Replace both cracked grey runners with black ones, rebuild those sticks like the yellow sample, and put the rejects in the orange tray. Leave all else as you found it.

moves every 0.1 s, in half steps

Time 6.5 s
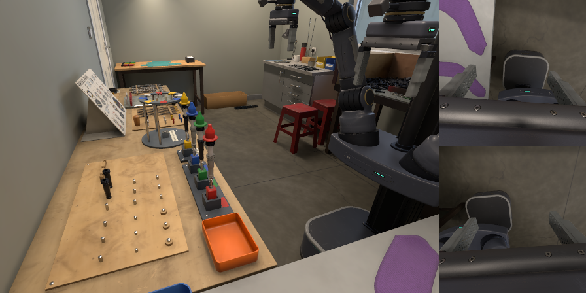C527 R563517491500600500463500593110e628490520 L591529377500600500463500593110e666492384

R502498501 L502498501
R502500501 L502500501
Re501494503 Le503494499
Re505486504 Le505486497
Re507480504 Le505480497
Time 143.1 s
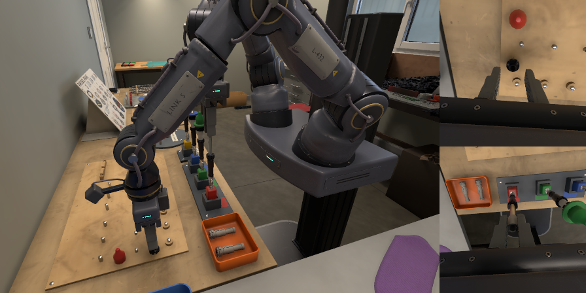C527 R498557384500600500469500595013e514464453 L465606346500600500470500595037e517489356

R502550500 L501544502
R501554502 L500532500
R501544502 L502516500
R501528502 L501504502
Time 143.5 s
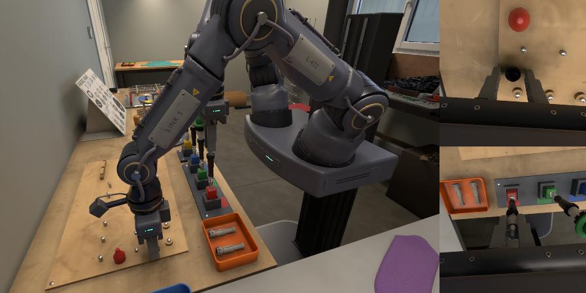C527 R497568384500600500469500595013e512467449 L465613345500600500470500595037e514494355

R501514502
hold
L502498500
R502498500500500500511 L502498500500500500482
hold
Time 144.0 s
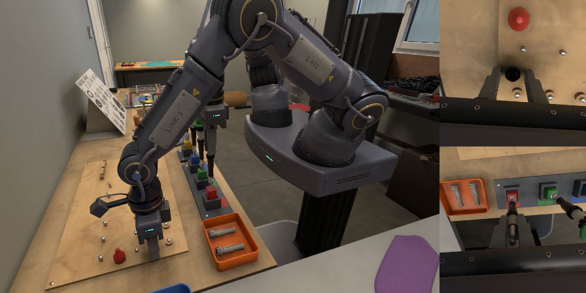C527 R497570384500600500469500595013e511468448 L465613346500600500470500595037e514494355

hold
hold
hold
hold
R501496502
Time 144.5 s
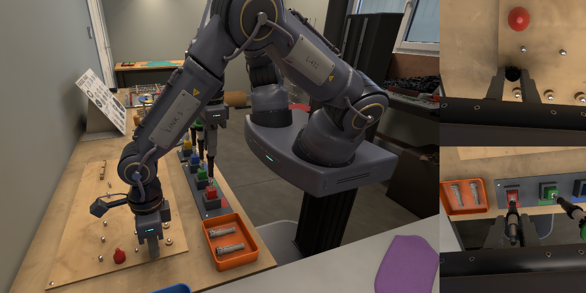C527 R498570384500600500469500595024e511468448 L465613346500600500470500595023e514494355

R501478502
R501456502
R501428502 L501488502
R497414503500500500527 L501476502
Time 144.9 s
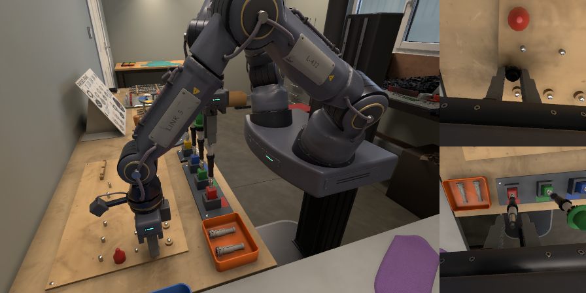C527 R497559384500600500469500595024e513465451 L465612346500600500470500595023e514493355

R471436518 L502464500
R440472533 L503452503
R422516541 L509428513
R420546542 L519406525
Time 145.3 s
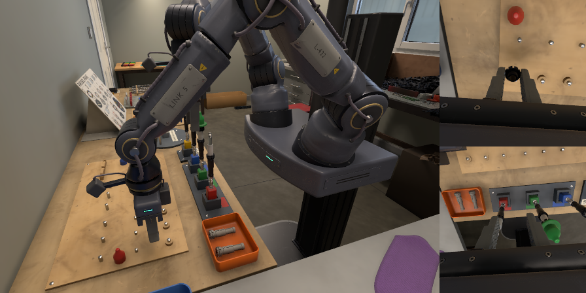C527 R487554389500600500469500595041e511464457 L466602347500600500470500595023e519486357

R421562545 L532398537e554428530
R421568545500500502500 L542402547
R424568541 L546408555
R424572541 L548410557
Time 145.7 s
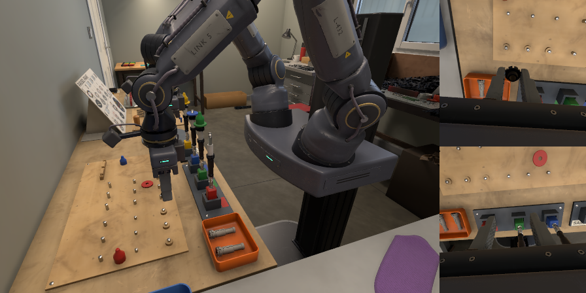C527 R468570399500600500469500595051e502470457 L475579357499600500470500595023e532471363

R426574540 L550414557
R429574538 L549416559
R429576536 L553418562
R434580535 L555420563
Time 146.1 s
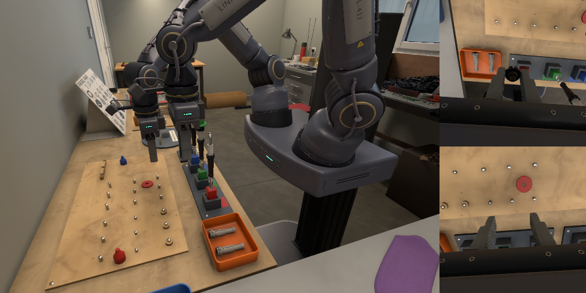C527 R452587407500600500469500595051e491479457 L485562370499600500470500595023e549460367

R445588530 L555424563
R457592523 L554430565
R476578513 L544454554
R492558506 L534478539
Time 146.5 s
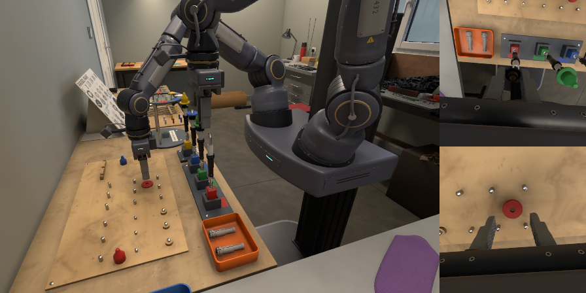C527 R444605411500600500469500595051e482492455 L495550382499600500470500595023e563455367

R500532502 L520492521
hold
R502498500
L502500500
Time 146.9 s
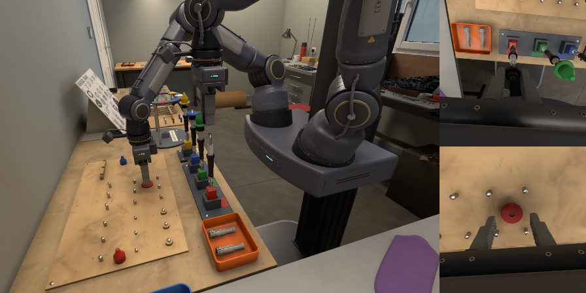C527 R444607411500600500469500595051e481494454 L496549383500600500470500595023e565455367

L501502502
L505514503
L509528504
L507530504
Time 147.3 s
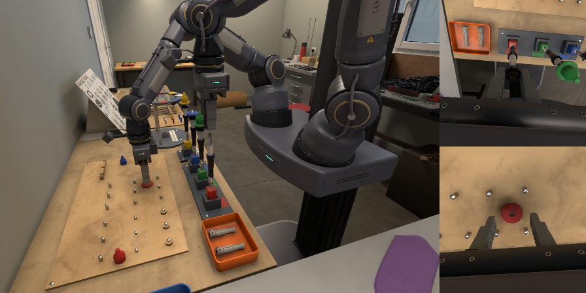C527 R444607411500600500469500595051e481494454 L497553384500600500470500595023e564455368

L504524501
L502520500
L502518500
hold
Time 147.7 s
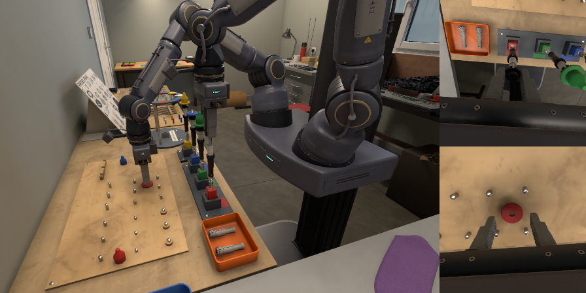C527 R444607411500600500469500595051e481494454 L498557384500600500470500595023e561455368

L502502500
hold
hold
R500514498e489516502 L501514502
R500526498e486524497 L502528500
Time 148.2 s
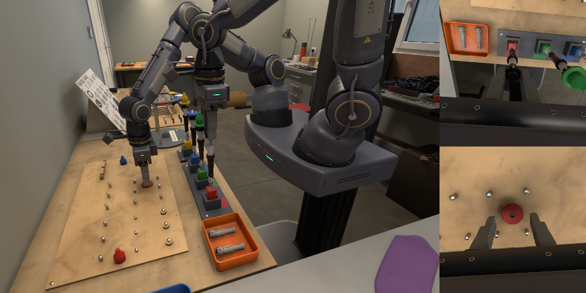C527 R444609410500600500469500595051e480495454 L498560384500600500470500595023e561456369

R500530498 L502532500
R502522500 L502524500
R502512500 L502512500
hold
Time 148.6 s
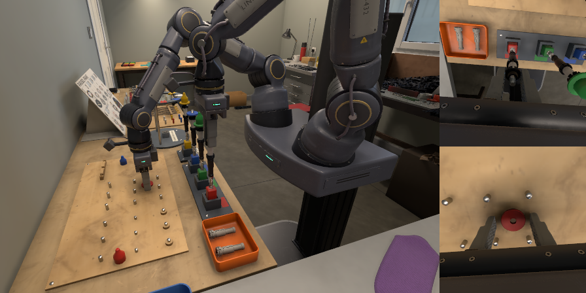C527 R444614410500600500469500595051e479498453 L497564384500600500470500595023e557456370

hold
R502498500500500500482 L502500500500500500511
hold
hold
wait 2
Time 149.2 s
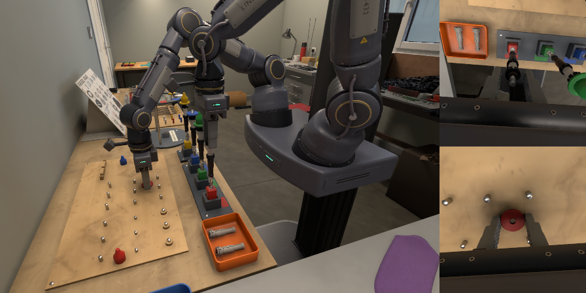C527 R444614410500600500469500595037e479498452 L497564384500600500470500595034e557456370

R501498502
hold
L502486500
R502498500 L502472500
R502488500 L502454500
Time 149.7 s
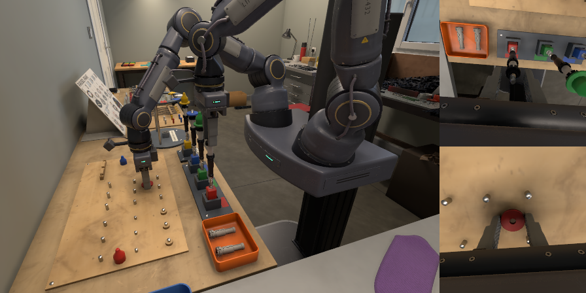C527 R444613410500600500469500595037e479498453 L498561384500600500470500595034e559456369

R502478500 L497444497500500500504
R502464500 L474454479
R504452499 L449478457
R515430491 L434516441
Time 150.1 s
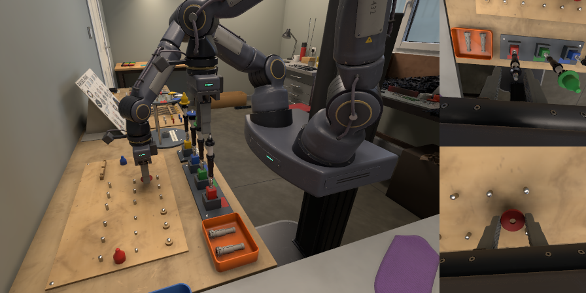C527 R445607410500600500469500595037e481494454 L492553379500600500470500595038e560456368

R530412485 L429544437
R549410477 L431556438
R561416470 L430558440
R569418463 L427560437
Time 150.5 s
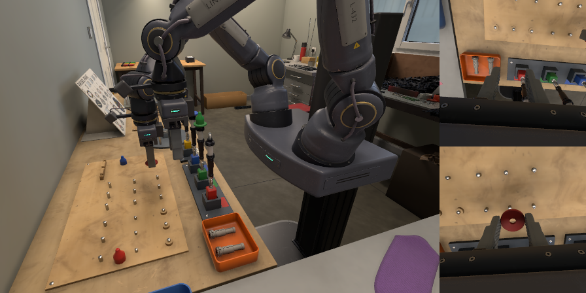C527 R453589406500600500469500595037e490481456 L477563366501600500470500595038e543463367

R569422461 L427560437
R571424464 L429558437
R570424466 L429558437
R570424466 L430560440
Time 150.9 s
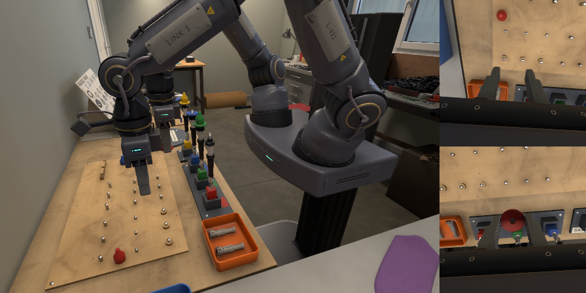C527 R466574399500600500469500595037e500472456 L463575354501600500470500595038e526475362

R571424464 L434564443
R571424464 L442574451
R568426465 L456580462
R570426466 L472576479
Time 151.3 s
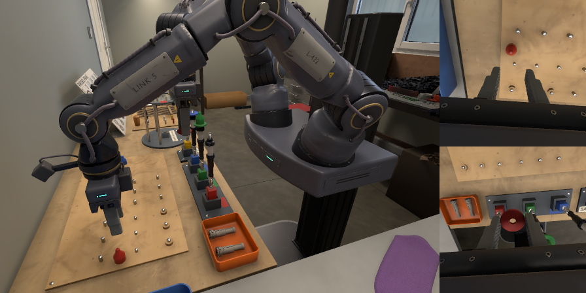C527 R483556390500600500469500595037e510465456 L449592341501600500470500595038e514492357

R568432465 L489560493
R558454473 L498532501
R542474479
R521492491
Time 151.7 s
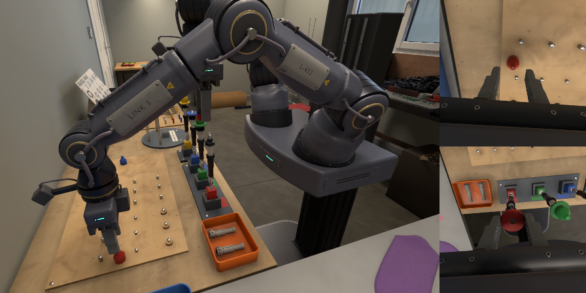C527 R494546384500600500469500595037e516463455 L447600340500600500470500595038e511498356

R509498498
hold
hold
R507512504
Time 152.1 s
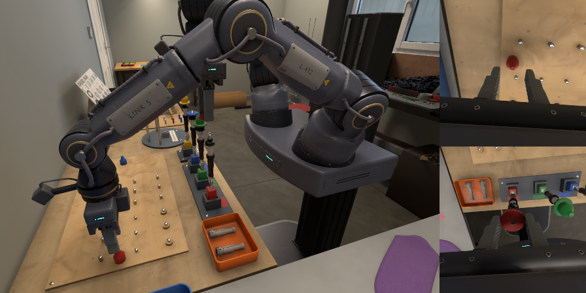C527 R496546383500600500469500595037e516463455 L447600340500600500470500595038e511498356

R515526508
R513538507
R507540504
R501532502
